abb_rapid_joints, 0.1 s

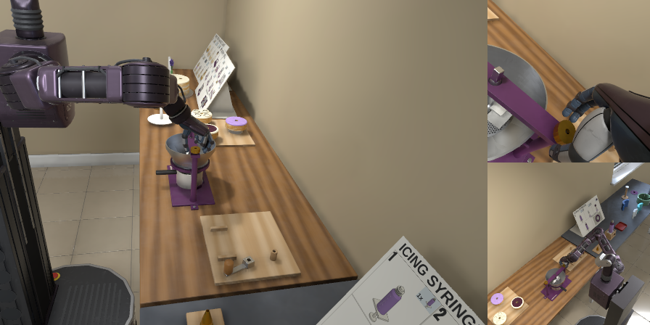R joints 105 33 -117 123 51 -69 100, 472 -50 197, -1 0 -100, 100 5 -1, 39, tips 12 12 104, 19 64 105, 4 64 105, -8 35 50, -18 34 45. Torso joints 687. Base. Camera 364 -1036 707, 22 85 -48, 97 -20 10
MoveAbsJ [104.7,32.6,-116.8,123.3,50.9,-69.3,100.1], vmax, fine, tool0;
g_MoveTo 39.2;
Set_thumb [12.2,12.2,104.0];
Set_index [19.3,63.6,105.0];
Set_middle [4.3,64.3,104.9];
Set_ring [-8.0,35.0,49.8];
Set_little [-18.3,34.1,45.1];
Set_torso [687.2];
Set_base [0.0,0.0,0.0];

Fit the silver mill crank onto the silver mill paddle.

MoveAbsJ [105.1,32.7,-116.5,123.4,51.6,-69.5,99.8], vmax, fine, tool0;
g_MoveTo 40.4;
Set_thumb [12.6,12.3,104.8];
Set_index [19.3,64.2,105.1];
Set_middle [5.1,65.5,104.9];
Set_ring [-8.0,35.0,52.8];
Set_little [-17.3,32.1,48.1];
Set_base [-0.2,-0.1,0.0];
